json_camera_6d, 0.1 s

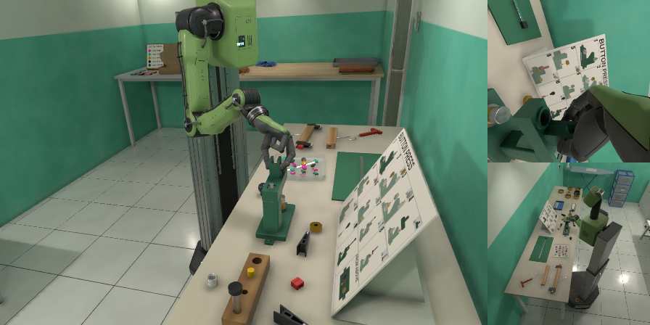R 87 6 935, -12 95 -30, 95 3 -30, 22, tips 16 28 124, 26 65 126, 7 65 125, -10 43 55. Base. Camera 574, -6 -91 -41
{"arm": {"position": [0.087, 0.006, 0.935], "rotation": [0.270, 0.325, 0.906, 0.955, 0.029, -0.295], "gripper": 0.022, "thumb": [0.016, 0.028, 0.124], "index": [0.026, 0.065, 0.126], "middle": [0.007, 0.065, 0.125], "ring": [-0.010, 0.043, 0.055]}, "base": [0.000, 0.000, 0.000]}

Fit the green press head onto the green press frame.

{"arm": {"position": [0.086, 0.007, 0.935], "rotation": [0.270, 0.327, 0.906, 0.955, 0.028, -0.295], "gripper": 0.007, "thumb": [0.017, 0.052, 0.116], "index": [0.022, 0.049, 0.121], "middle": [0.007, 0.054, 0.121], "ring": [-0.010, 0.043, 0.055]}, "base": [0.000, 0.000, 0.000]}
